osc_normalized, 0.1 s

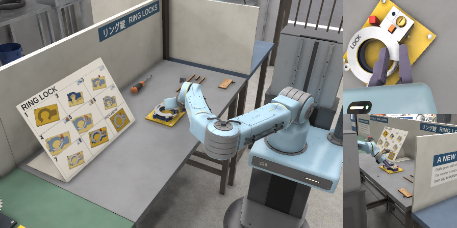R 106 -462 892, -48 -53 -70, -74 67 0, 19. Camera 1214 113 1679, -73 -40 -55, -48 88 0

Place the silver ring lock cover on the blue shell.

[0.000, 0.000, -0.015, 0.000, 0.000, 0.000, 1.00]
